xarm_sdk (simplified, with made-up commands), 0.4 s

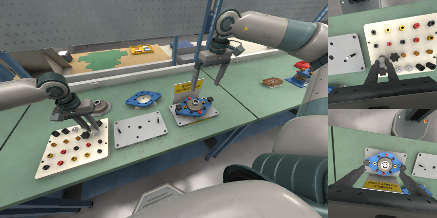R 500 -377 195, 0 0 -100, 0 100 0, 128. L 529 215 54, 0 -1 -100, 0 100 -1, 24. Base. Camera 130 -26 528, 63 -22 -74, -33 -95 0
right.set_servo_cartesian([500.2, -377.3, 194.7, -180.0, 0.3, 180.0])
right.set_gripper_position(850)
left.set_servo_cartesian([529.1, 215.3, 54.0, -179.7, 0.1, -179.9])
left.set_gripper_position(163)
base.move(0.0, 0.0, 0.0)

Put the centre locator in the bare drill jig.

right.set_servo_cartesian([499.7, -377.2, 195.2, -180.0, 0.3, 180.0])
left.set_servo_cartesian([522.9, 176.7, 110.2, -179.7, 0.1, -179.9])
left.set_gripper_position(0)
base.move(0.0, -0.1, 0.0)
